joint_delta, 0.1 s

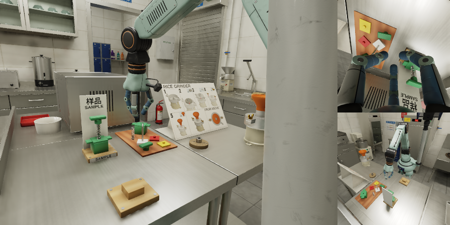R joints -24 18 92 -13 54 -62, 495 181 186, 17 -6 -98, -3 100 -7, 27, tips 0 -22 147, 18 11 146, -19 11 147. Torso joints 254. Base. Camera -150 365 356, 87 -42 -24, -43 -90 4

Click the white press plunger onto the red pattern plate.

R531546440529523543501t500500500i500500500m500500500 B500500500
